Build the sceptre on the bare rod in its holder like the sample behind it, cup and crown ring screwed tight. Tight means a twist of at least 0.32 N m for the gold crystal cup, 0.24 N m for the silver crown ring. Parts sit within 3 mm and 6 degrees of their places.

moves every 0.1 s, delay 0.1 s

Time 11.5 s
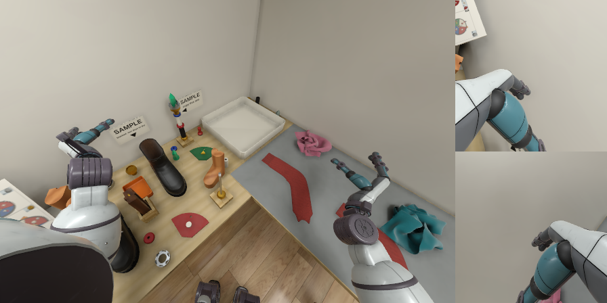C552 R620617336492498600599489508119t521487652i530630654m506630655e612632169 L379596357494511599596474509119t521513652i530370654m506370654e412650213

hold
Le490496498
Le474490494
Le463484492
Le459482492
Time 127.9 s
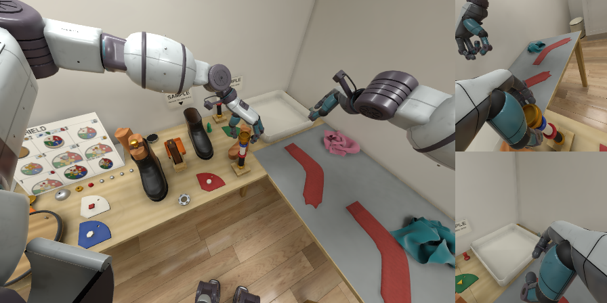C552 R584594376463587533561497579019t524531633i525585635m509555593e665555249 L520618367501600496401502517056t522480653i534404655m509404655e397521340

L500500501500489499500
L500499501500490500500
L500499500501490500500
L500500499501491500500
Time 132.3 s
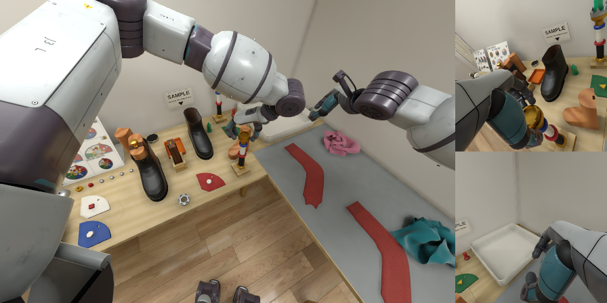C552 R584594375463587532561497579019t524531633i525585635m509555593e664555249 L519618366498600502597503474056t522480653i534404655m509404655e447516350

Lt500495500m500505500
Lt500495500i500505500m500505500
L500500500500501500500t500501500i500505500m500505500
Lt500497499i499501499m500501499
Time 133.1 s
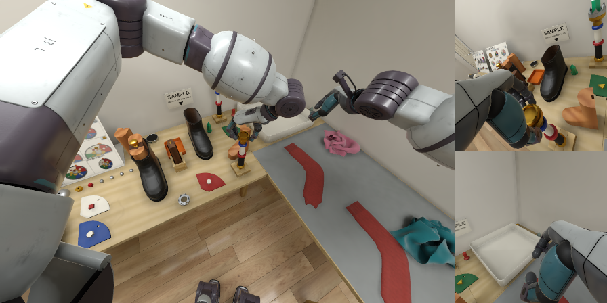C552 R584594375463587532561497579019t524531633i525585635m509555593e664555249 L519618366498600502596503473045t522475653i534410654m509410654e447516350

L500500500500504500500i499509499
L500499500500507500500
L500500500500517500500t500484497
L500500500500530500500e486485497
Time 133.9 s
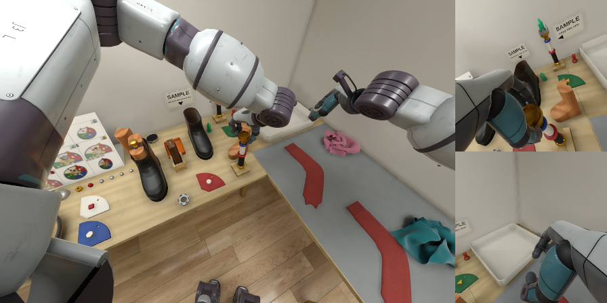C552 R583594375463587533561497579019t524531633i525585635m509555593e664555249 L519618367500600503562502422044t522475653i534410655m509411654e437509349

L499500500500560499500e440487484
L500500499500560499500
L499500499500558499500e444493481
L499500500499554498500e459489482
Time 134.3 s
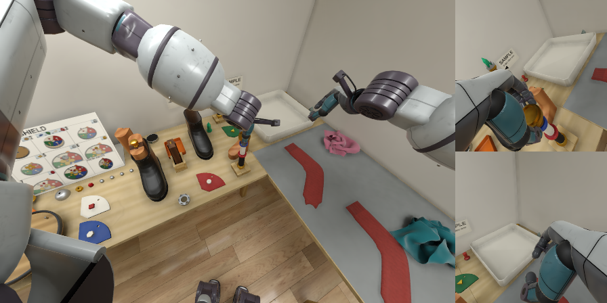C552 R584594376463587533561497579019t524531633i525585635m509555593e664555249 L519618367501600502483502402044t522475653i534410655m509411654e416503343

L499500500499545498500
L500499501499533498500
L500500500499526499500e506476493
L500500500499524499500
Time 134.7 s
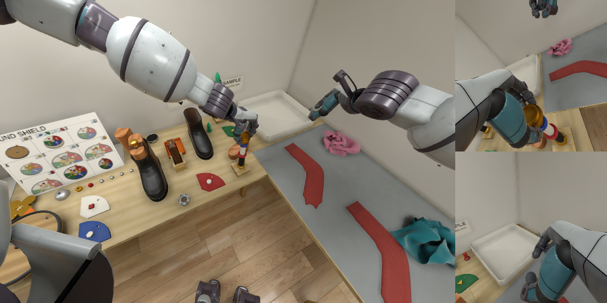C552 R584594375463587533561497579019t524531633i525585635m509555593e665554249 L520618367503600501427503431044t522475653i534410655m509411654e405497337

L500500500499523500500e525470496
L499500500499519500500e521480498
L499500500499513500500e510490499
L500500502499509500500e503500501
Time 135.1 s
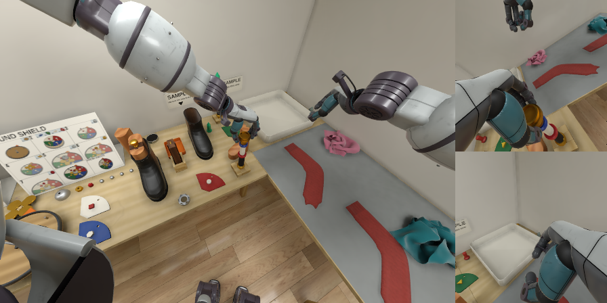C552 R583594375463587532561497579019t524531633i525585635m509555593e664555249 L519618366504600499409503458044t522475653i534410655m509411654e412488336

L500500501499507500500e499503501
L500500500500508500500t499484497
L501500499501508500500
L501501498500508500500
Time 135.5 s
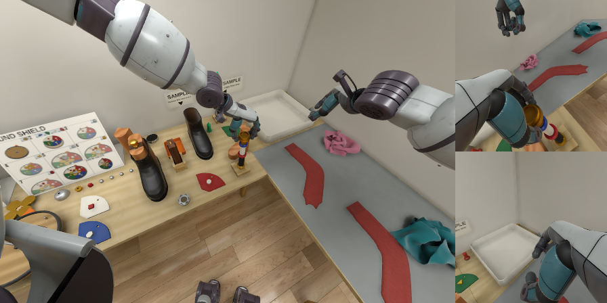C552 R584593375463587533561496579019t524531633i525585635m509555593e664554249 L520618367504600498405503469044t522475653i534410655m509411654e411489336

L499500499500508500500
L499500500499508500500
L500500501500508500500
L500500500500508500500
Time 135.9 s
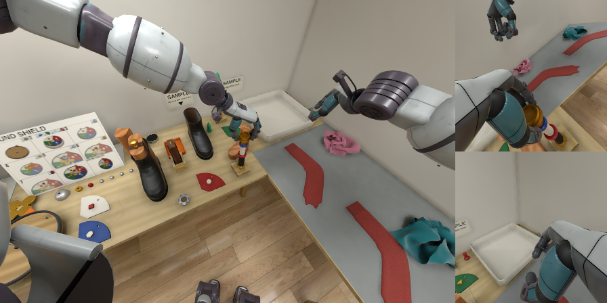C552 R584594375463587533561497579019t524531633i525585635m509555593e665555249 L520618366504600498402503480044t521475653i534410655m509411654e401503337

L500500499500508500500
L500501499499507500500
L500501500499507500500
L500501500500508500500
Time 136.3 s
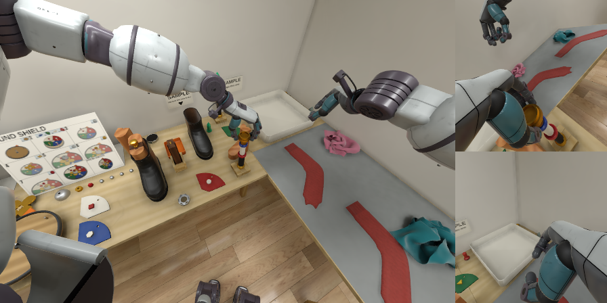C552 R584594375463587533561497579019t524531633i525585635m509555593e664555249 L520618366504600497401504491044t521475653i534410655m509411654e396513338

L500501500500512500500
L500501499500522501500e500530505
L500501499500530501500
L501501500499535500500e516532511
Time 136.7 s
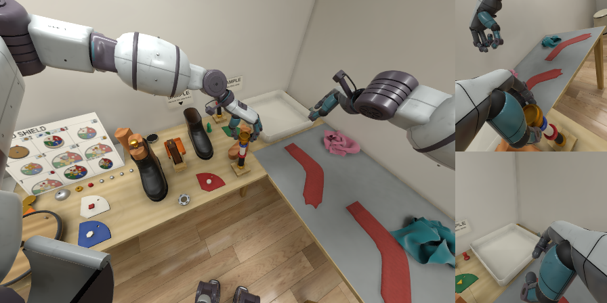C552 R584594375463587533561497579019t524531633i525585635m509555593e664555249 L519618366503600497401503510044t521475653i534410655m509411654e394522339

L501502500499543501500
L501502500500551501500e544522519
L501502499500557501500e555514521
L502501499500559502500
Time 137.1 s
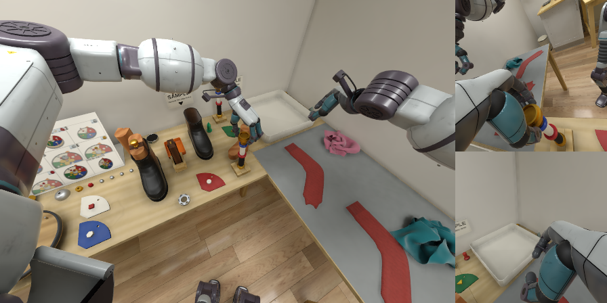C552 R584594375463587532561497579019t524531633i525585635m509555593e665555249 L519618366502600496423504564044t521475653i534410655m509411654e404534344

L501502499500560502500e565503518
L501501499500560503500
L500501500501560503500e559493510
L501501499501559503500e551491506
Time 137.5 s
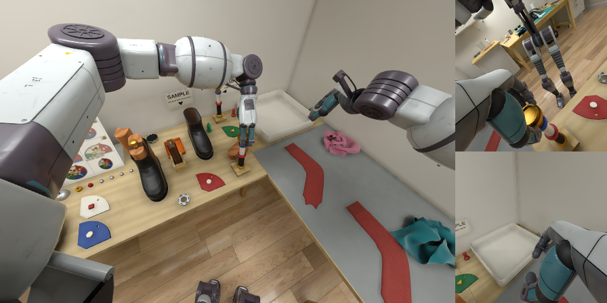C552 R584594375463587533561497579019t524531633i525585635m509555593e664554249 L519618366500600496497504600044t521475653i534410655m509411654e427536350

L500500500501541503500
L500500500501519502500
hold
hold
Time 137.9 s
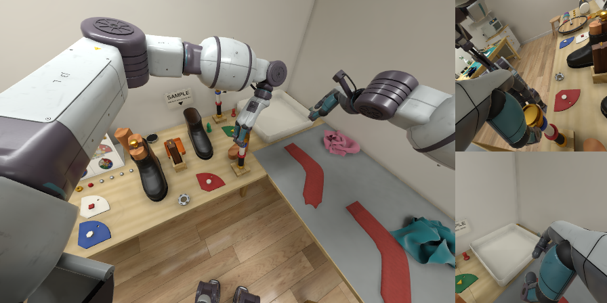C552 R583594375463587533561497579019t524531633i525585635m509555593e664555249 L519618366498600497552504586044t521475653i534410655m509411654e439534352

hold
L501501500500500501500
hold
Lt500490499i500505499m500504499
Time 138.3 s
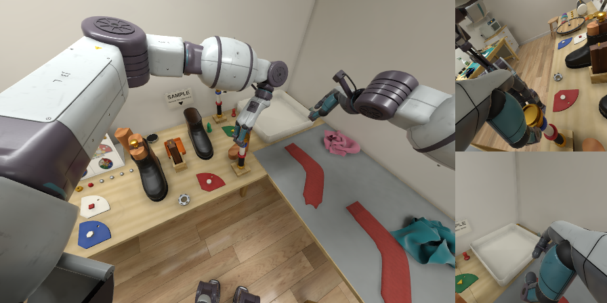C552 R584594375463587533561497579019t524531633i525585635m509555593e664555249 L519618366497600498552503585044t521475653i534410655m509411654e441534352

L499501500500498500500t500498500i500501500m500501500
L499501500500497500500t500501500i500499500m500499500
L499501500500496500500
L500501500500492500500i500499500m500499500e496499500
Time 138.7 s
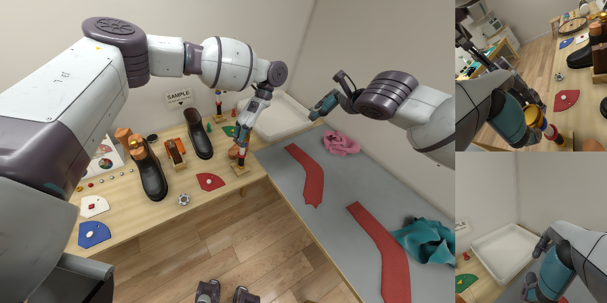C552 R584594375463587533561497579019t524531633i525585635m509555593e664555249 L519618366497600498550504586047t521477653i534410655m509410654e440534352

L500500501500480500500t501500500i500499500m500499500
L501500501500466500500t501504500i499495500m500496500e475504497
L500501500500452499500i499495500e462506495
L499500500500443499500i500497500e449504492
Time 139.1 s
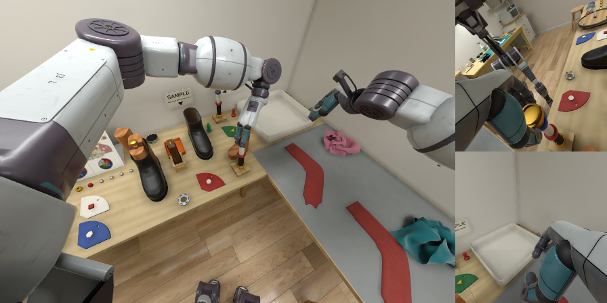C552 R583594375463587533561497579019t524531633i525585635m509555593e664555249 L519618366496600497526503597051t521478653i534407655m509408654e435535352

L498500501499440499500t500501500e440502488
L499500501499439498500e437499484
L500500501500439498500t500499500m500499500
L500499500501442498500e442486478
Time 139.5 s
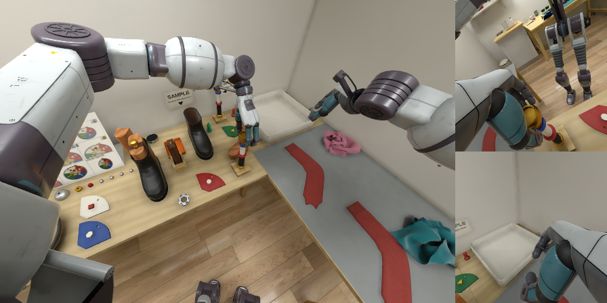C552 R584594375463587532561497579019t524531633i525585635m509555593e665554249 L519618366498600496447503585056t521481653i534404655m509405654e415535347

L499499500501449497500e454480480
L500498500501456497500
L500499500500464497500e479471487
L500499499500474498500
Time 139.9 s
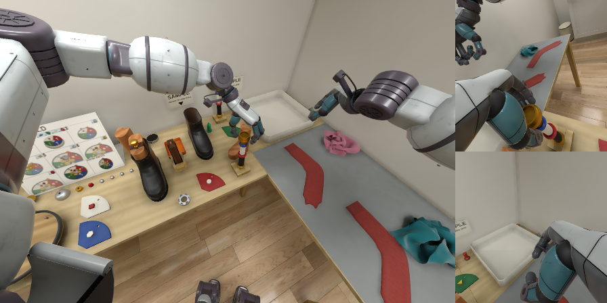C552 R584594376463587533561497579019t524531633i525585635m509555593e665555249 L520618367501600496404502527056t521480653i534404655m509405654e397527341

L500498501501482498500
L500500500501486499500
L500501500500487500500
L500499500500488500500
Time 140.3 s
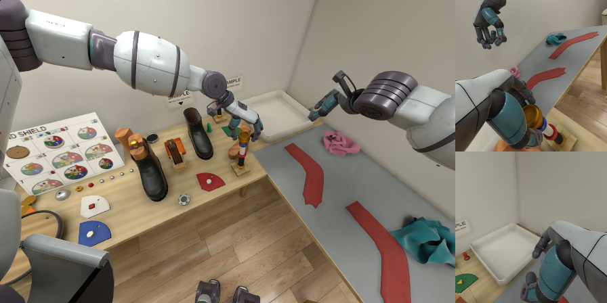C552 R584594376463587532561497579019t524531633i525585635m509555593e664555249 L520618367503600497400503496056t521480653i534404655m509404654e395517338

L500499500501487500500e515464498
L500499500501487500500e524455498
L500499500501487500500e529452497
L500500499500488500500e524464497
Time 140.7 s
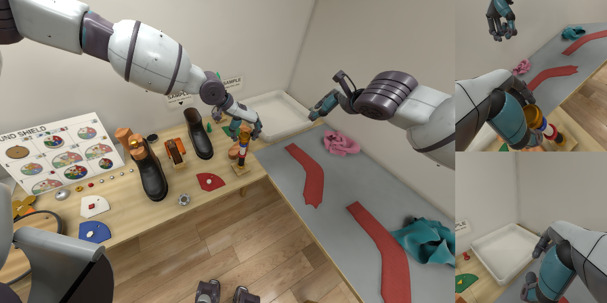C552 R584594375463587533561497579019t524531633i525585635m509555593e665555249 L520618367504600498403503477056t521480653i534404655m509404654e401503337

L500500499499488500500
L499501499499488500500
L499500501500487500500
L499500501501487500500
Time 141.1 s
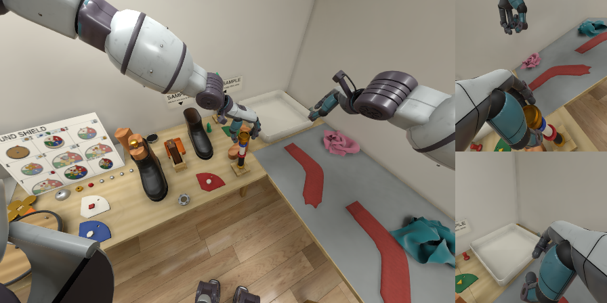C551 R583594376463587533561497579019t524531633i525585635m509555593e664555249 L519618366504600498408503461056t521480653i534404655m509404654e404497337

L500499501501488500500
L501500500500488500500e490519501
L501499500500488500500
L501500500500488500500
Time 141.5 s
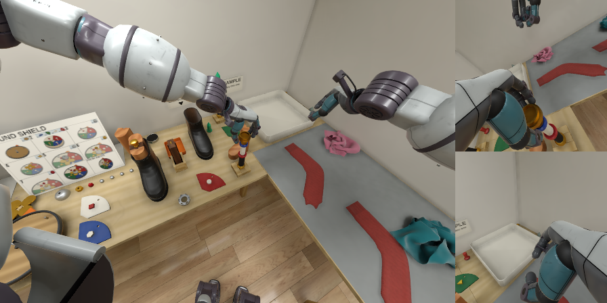C552 R584594375463587533561497579019t524531633i525585635m509555593e665555249 L520618367504600499416503445056t521480653i534404655m509404654e397507337

L500500500501488500500
L499501499501479500500e500518504
L499501500500466500500
L501500500500455500500e522519514
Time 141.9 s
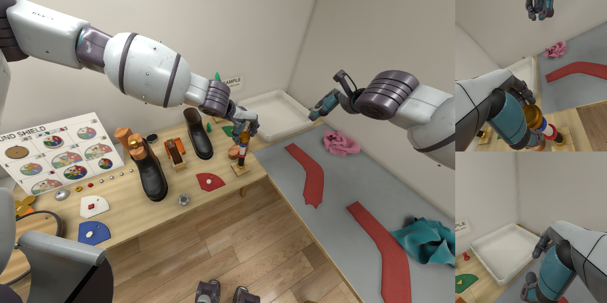C552 R584594375463587533561497579019t524531633i525585635m509555593e664554249 L519618366504600500430503429056t521480653i534404655m509404654e395514337

L502500500500447501500e540514520
L502499500501442501500e556510523
L501501500501440502500e563511523
L501501499501440502500e565514520
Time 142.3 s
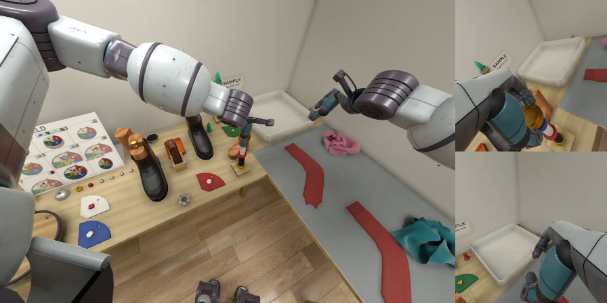C552 R584594375463587533561497579019t524531633i525585635m509555593e664555249 L519618367504600501495501400056t521480653i534404655m509404654e408521344

L501501498500440502500e562518516
L501501498499440503500e561507512
L500501499499440503500e564480506
L501499499499446503500e559464500
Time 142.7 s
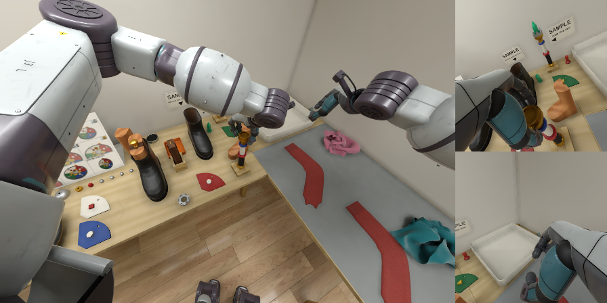C552 R584594375463587532561497579019t524531633i525585635m509555593e664555249 L519618367502600503572501430056t521480653i534404655m509404654e431527351

L502497500500466502500e537472498
L501499499
L498502499499498501500
hold
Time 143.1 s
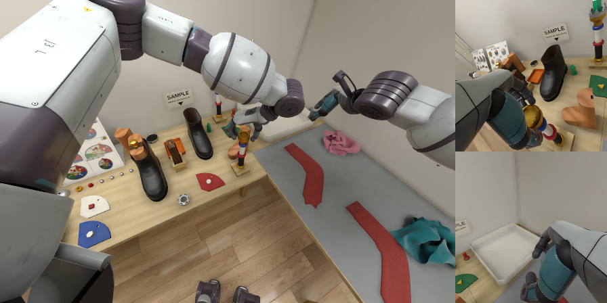C551 R583594375463587532561497579019t524531633i525585635m509555593e664555249 L518618366498600503597502474056t521480653i534404655m509404654e445517351

Lt500498500i500502500m500502500
Lt500495500i500505500m500505500
Lt500495500i500505500
Lt500495500i500505500m500505500
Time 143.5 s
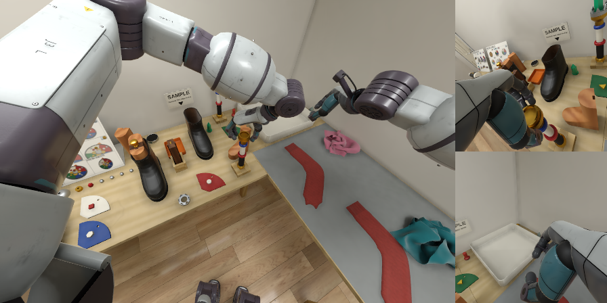C552 R584594375463587532561497579019t524531633i525585635m509555593e664555249 L519618366498600503597503474052t521479653i534406655m509407654e446517351

Lt500501500i500505500m500505500
Lt500499500i500501500m500501500
L500500500500501500500t500491499i499502499m500502499
Lt501484498i499504499m500503499
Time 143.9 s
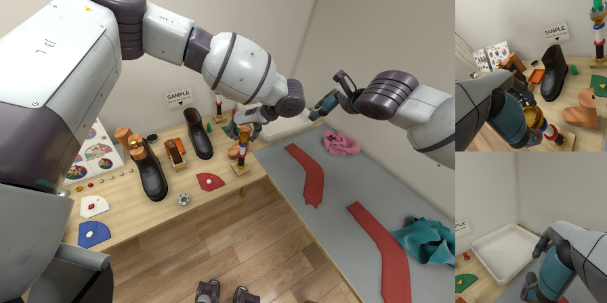C552 R584594375463587533561497579019t524531633i525585635m509555593e664555249 L519618366498600503597503474047t521479653i534411655m509411655e446517351

L500500500500502500500t501482497i499507499m500506498
L500500500500502500500t501484497m500507498
L500500500500503500500t501483497i499510499m500509498
L500500500500504500500i499510498
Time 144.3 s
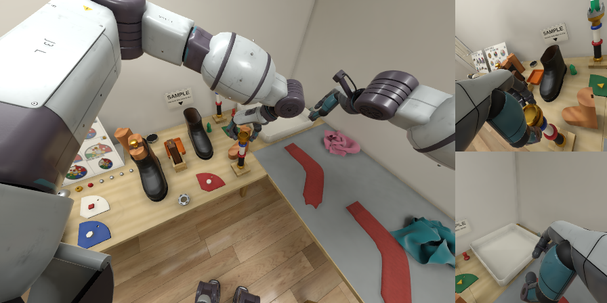C552 R583594375463587533561497579019t524531633i525585635m509555593e664555249 L519618366498600503596503472045t522475653i534410655m509410654e446517351

L500500500500508500500
L500500500500519500500
L500500501500532500500e486484496
L500500500500545500500
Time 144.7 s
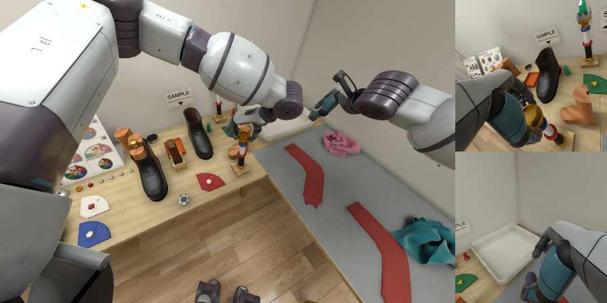C552 R583594375463587532561497579019t524531633i525585635m509555593e664554249 L519618366498600503591503459044t522475653i534411655m509411655e444515350

L499499500500554500500e463478492
L499500500500559499500e452481490
L499500500500560499500
L499500500500560499500e438489484
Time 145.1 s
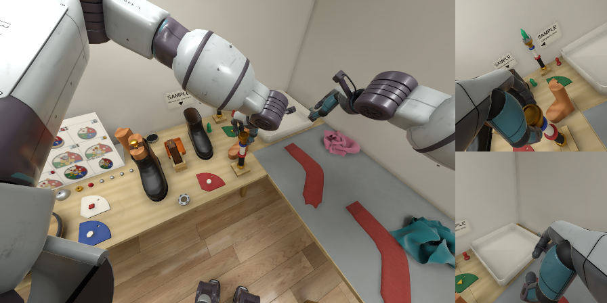C552 R584594375463587533561497579019t524531633i525585635m509555593e664555249 L519618367500600503542502409044t522475653i534411655m509411655e432507348

L499500500500560499500e439490481
L500500500500557498500e445490480
L500500499499554498500
L499500500499545498500e478485486
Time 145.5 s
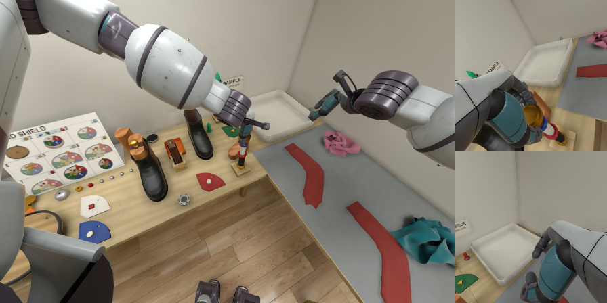C552 R584594375463587532561497579019t524531633i525585635m509555593e665555249 L520618367502600502461502408044t522475653i534411655m509411655e411503341

L499500500499536498500
L500500500499530499500
L500500500499529500500e526466495
L500500500499523500500e524471496
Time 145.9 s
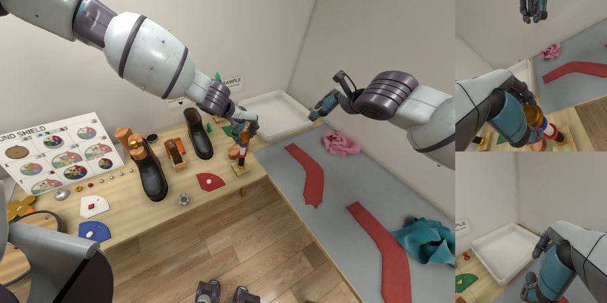C552 R584594375463587533561497579019t524531633i525585635m509555593e664555249 L520618366504600500419503442044t522475653i534411655m509411655e407494336

L500500501499515499500e514484498
L500500501499509499500e506496500
L499502501499507500500e501504502
L500499501500507500500t499483497
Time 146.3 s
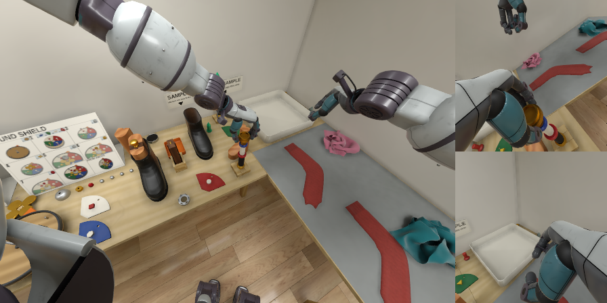C552 R584595375463587532561497579019t524531633i525585635m509555593e664555249 L520618367504600498407503464044t522475653i534411655m509411654e412488336

L501501500500508500500
L501500499500508500500
L499500499500508500500
L499500500500508500500
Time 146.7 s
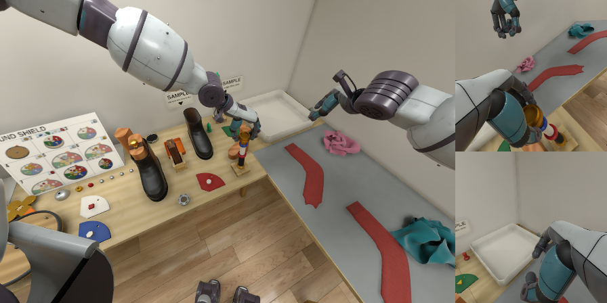C552 R584594375463587533561497579019t524531633i525585635m509555593e664555249 L520618366504600498404503474044t521475653i534411655m509411655e406496337

L500500500500508500500
L501500500499508500500
L500501500499507500500
L500501500500507500500
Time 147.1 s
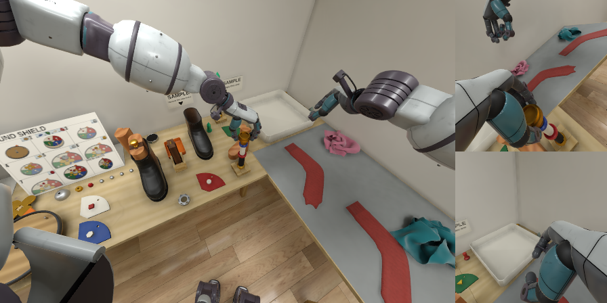C552 R584594375463587533561497579019t524531633i525585635m509555593e664554249 L520618366503600498401503485044t521475653i534411655m509411655e398508338

L500501499500508500500
L500501499500508500500
L500501500500510500500
L500501500500519500500
